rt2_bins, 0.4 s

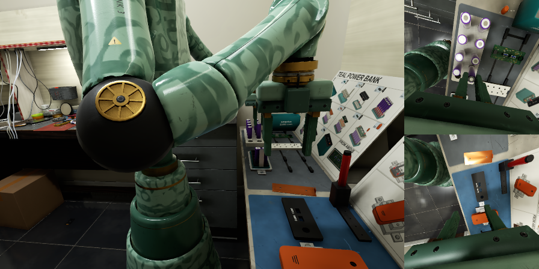R 315 -289 176, 0 0 -100, 99 -13 0, 57. L 380 182 84, 1 0 -100, 99 -13 1, 17. Base. Camera 173 -648 338, -3 94 -33, 100 1 -6

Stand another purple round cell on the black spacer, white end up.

0 128 128 128 128 128 128 122 113 74 138 129 128 128 239 128 128 128
